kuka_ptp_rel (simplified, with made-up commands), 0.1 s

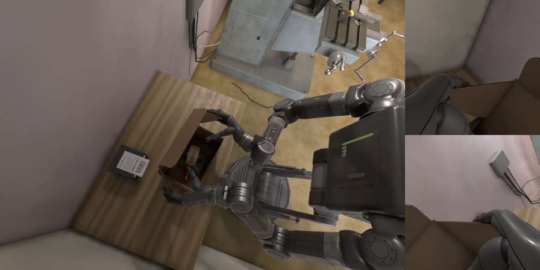R joints 33 8 -61 106 -47 -97 151, 516 -33 213, 94 25 -23, 26 -97 -2, 96, tips 15 -12 123, 21 106 124, 4 106 125, -12 107 122, -27 102 103. L joints 19 13 -14 117 -12 -73 98, 561 200 209, 74 -43 -52, -51 -86 0, 90, tips 15 5 124, 21 -100 125, 4 -99 125, -12 -97 122, -28 -100 105. Torso joints 336. Base. Camera 520 256 869, 1 -34 -94, -95 -30 10

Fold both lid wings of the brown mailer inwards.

R: PTP_REL {A1 0.02, A2 0.58, A3 -0.31, A4 1.75, A5 1.93, A6 0.45, A7 -2.65}
L: PTP_REL {A1 -0.13, A2 0.71, A3 -0.41, A4 1.27, A5 1.56, A6 -1.07, A7 -2.26}
L: GRIP(89.8)
L: SET_ring({ring_x -0.7, ring_y -1.7, ring_z -0.7})
